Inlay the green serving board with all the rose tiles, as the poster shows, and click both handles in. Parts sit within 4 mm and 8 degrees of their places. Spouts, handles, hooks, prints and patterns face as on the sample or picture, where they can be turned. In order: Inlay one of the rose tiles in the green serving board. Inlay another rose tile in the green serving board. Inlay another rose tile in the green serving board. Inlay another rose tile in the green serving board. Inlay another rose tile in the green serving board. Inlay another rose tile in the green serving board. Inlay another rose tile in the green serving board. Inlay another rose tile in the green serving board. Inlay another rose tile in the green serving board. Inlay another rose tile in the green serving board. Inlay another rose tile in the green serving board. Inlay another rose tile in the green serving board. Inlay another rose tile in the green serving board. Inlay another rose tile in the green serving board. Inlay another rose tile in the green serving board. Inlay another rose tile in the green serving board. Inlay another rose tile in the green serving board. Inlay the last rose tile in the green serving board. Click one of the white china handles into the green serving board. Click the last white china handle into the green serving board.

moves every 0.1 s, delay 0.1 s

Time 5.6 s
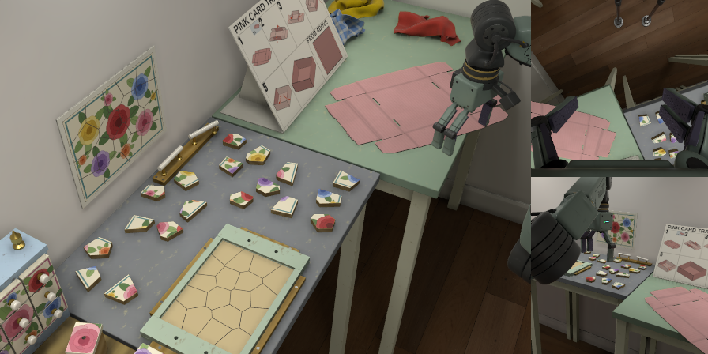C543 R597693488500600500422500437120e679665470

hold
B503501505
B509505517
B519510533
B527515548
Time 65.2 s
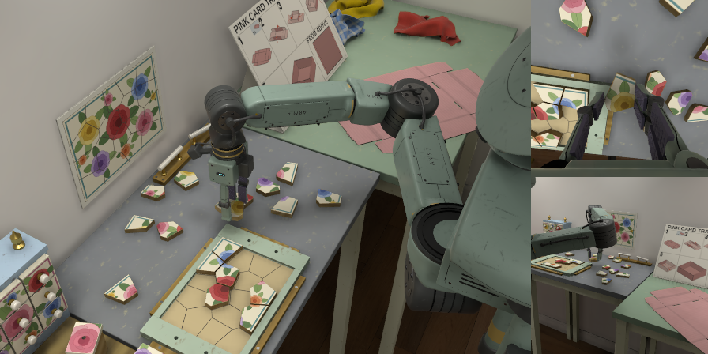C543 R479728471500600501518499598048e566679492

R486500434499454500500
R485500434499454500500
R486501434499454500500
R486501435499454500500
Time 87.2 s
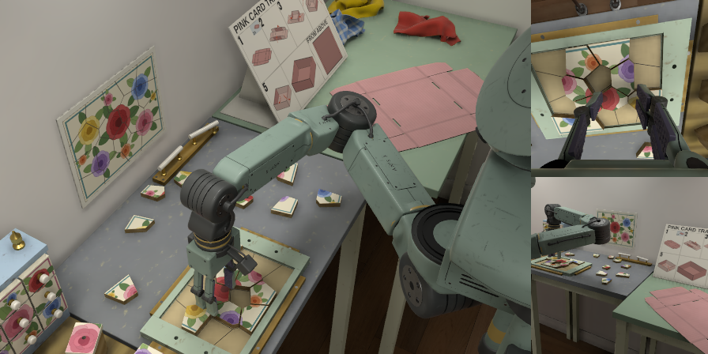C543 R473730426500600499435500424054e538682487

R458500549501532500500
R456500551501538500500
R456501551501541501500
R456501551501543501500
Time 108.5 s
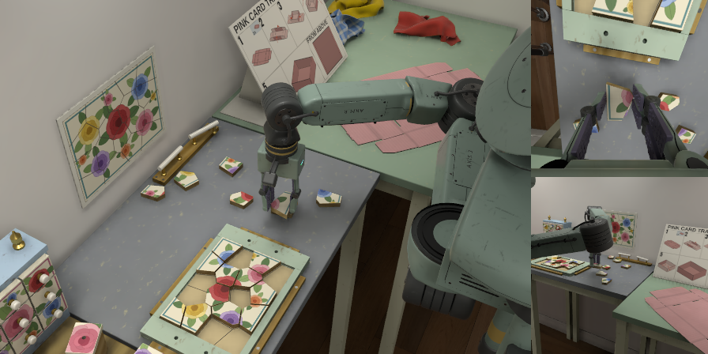C543 R505728472500600501407500537041e594674487

R494502433499508500500e473494504
R493504434499507500500e467495505
R494505441499505500500e467491503
R495505450499504500500
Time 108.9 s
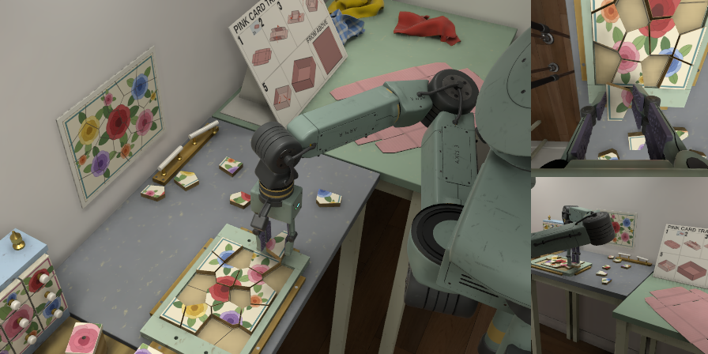C543 R503729445500600501411500546041e581670488

R497503467
R498502482
hold
hold
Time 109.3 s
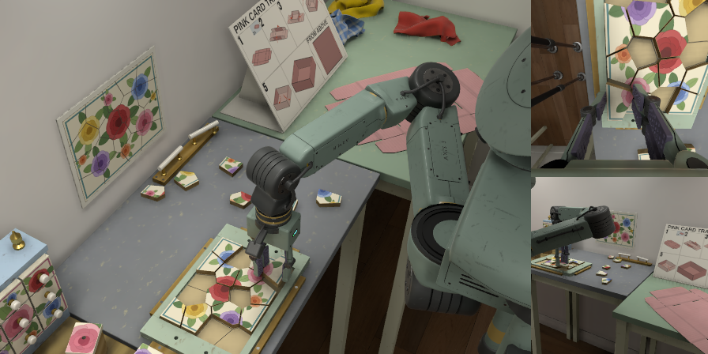C543 R502730436500600500412500547041e575667488

R499500500
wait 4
R500501500
R499503500
R499505500
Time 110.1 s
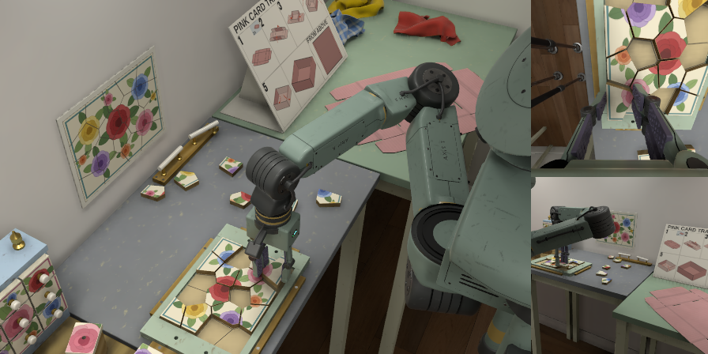C543 R502731436500600500412500547041e575668488

R500506500
R500505500
R500504500
R500504500
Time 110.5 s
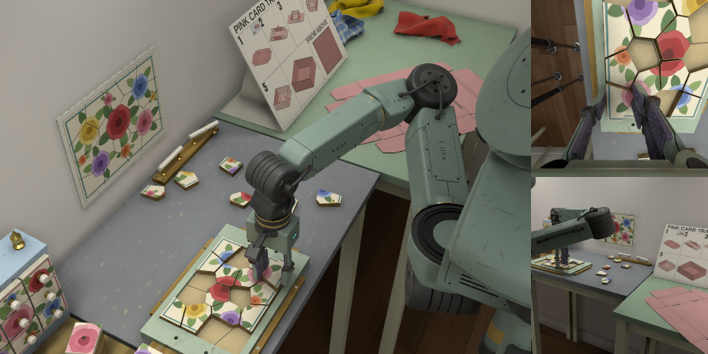C543 R501733436500600500412500547041e574668489

hold
R500501500
hold
hold
R500500500500500500513
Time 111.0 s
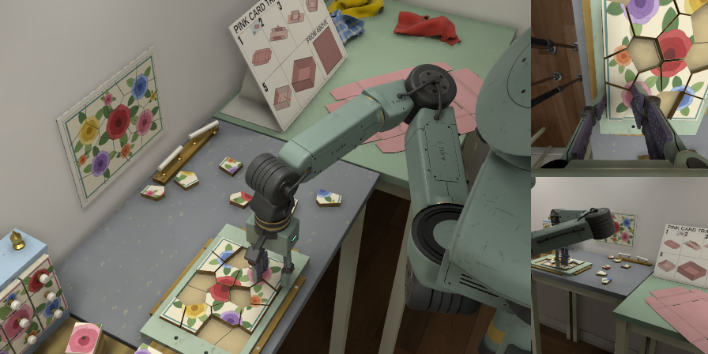C543 R501734436500600500412500547041e574669489

hold
hold
hold
hold
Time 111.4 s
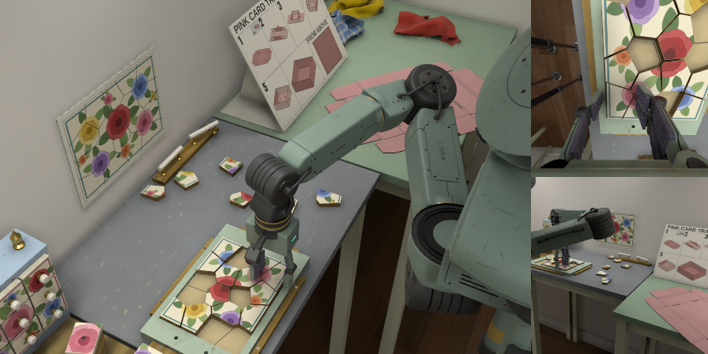C543 R501734436500600500412500547054e574669489

hold
R500498500
R500495500
R501491502
R501488505
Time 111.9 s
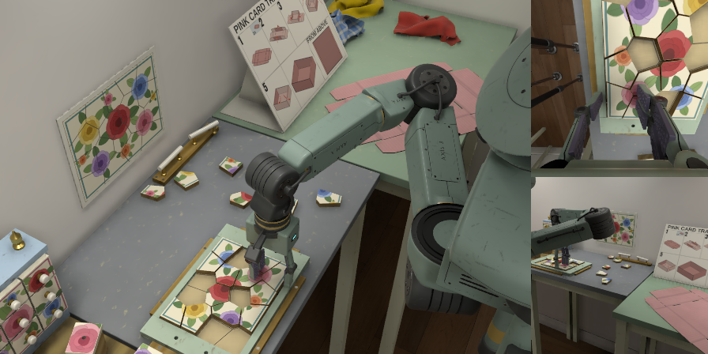C543 R501732436500600500412500547054e575668489

R502489515500501500500
R503492530500502500500
R505497547500503500500
R506500559500504500500
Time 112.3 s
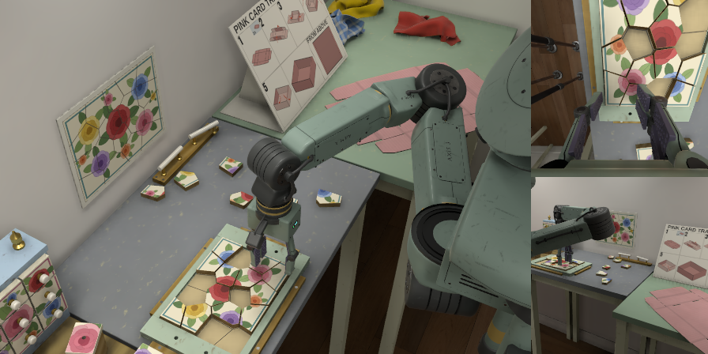C543 R503728445500600500413500549054e584670488

R507504564500504500500
R507508566500505500500
R507510562501504500500
R506510553501503500500
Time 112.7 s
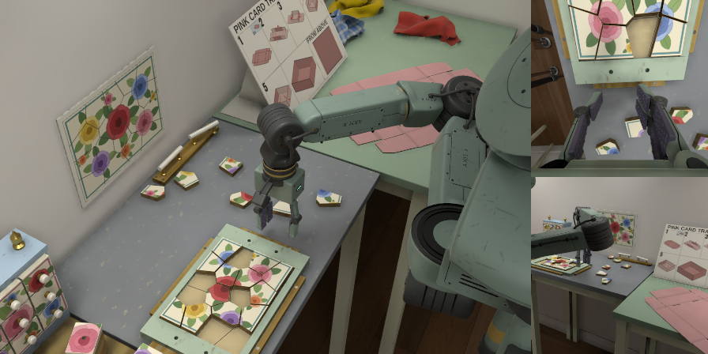C543 R506730471500600499416501555054e595677487

R504508539501502500500
R502506523
R501503510
R500501503
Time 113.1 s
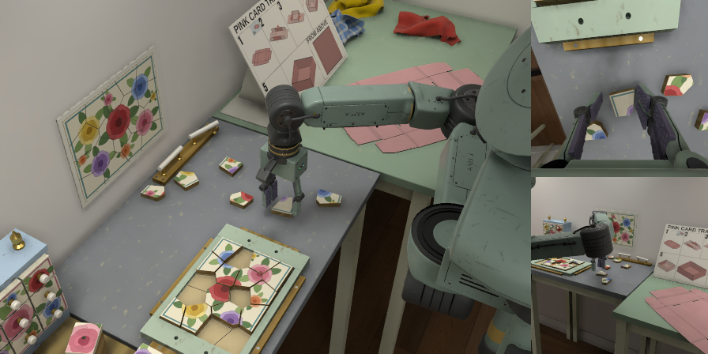C543 R508733485500600499417500556054e598679487

hold
hold
hold
hold
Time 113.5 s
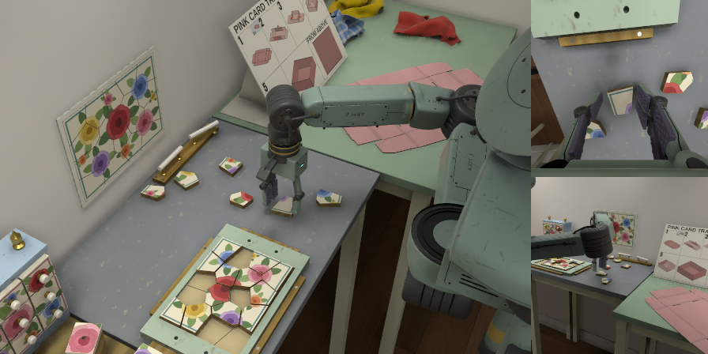C543 R508734485500600500417500556054e598679487

R500504500
R500508501
R500510501
R499509500
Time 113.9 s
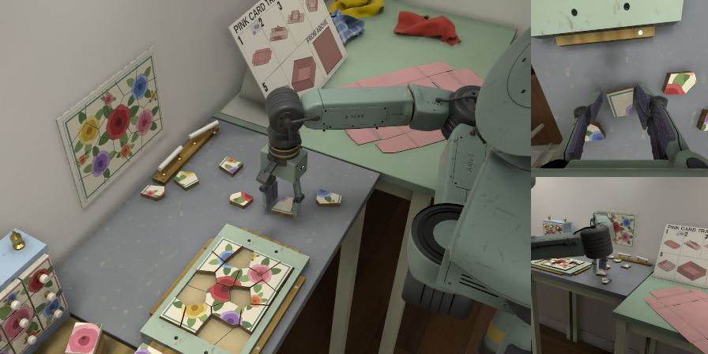C543 R508736486500600500417500556054e598680488

R499507500
R500504500
hold
hold
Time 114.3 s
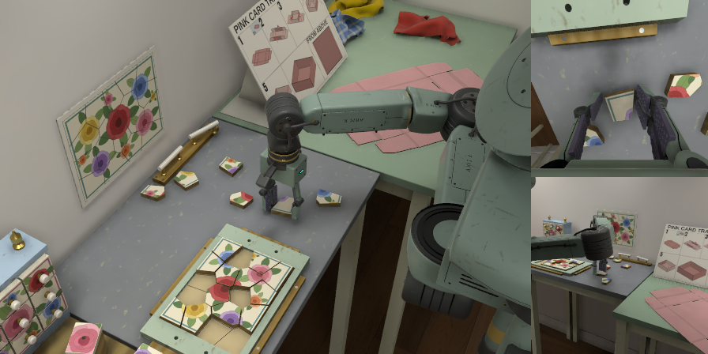C543 R508738486500600500417500556054e598681488

hold
R500500500500500500486
hold
hold
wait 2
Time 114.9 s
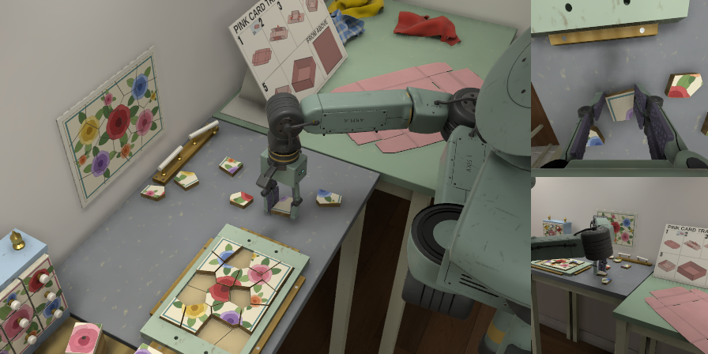C543 R508738486500600500417500556046e598681488

hold
R500500500500500500494
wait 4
R500494500
R500488500
R499481497
